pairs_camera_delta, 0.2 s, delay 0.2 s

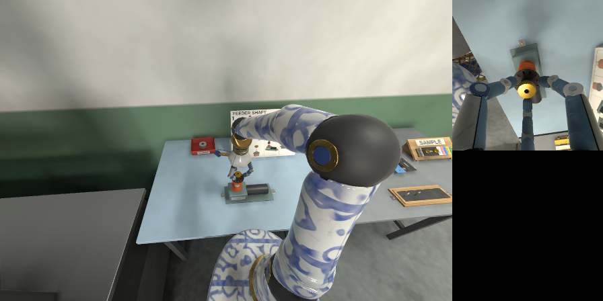R 53 103 681, -1 70 71, 63 -55 55, 42, tips 0 -29 147, 25 14 147, -25 14 146. Base. Camera 744, 0 -70 -71

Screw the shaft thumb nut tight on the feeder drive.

position x=+0 y=+0 z=+0 rotation rx=+0.1 ry=-36.1 rz=-36.5 grip=+1 thumb thumb_x=+0 thumb_y=+0 thumb_z=+0 index index_x=+0 index_y=+0 index_z=+0 middle middle_x=+0 middle_y=+0 middle_z=+0
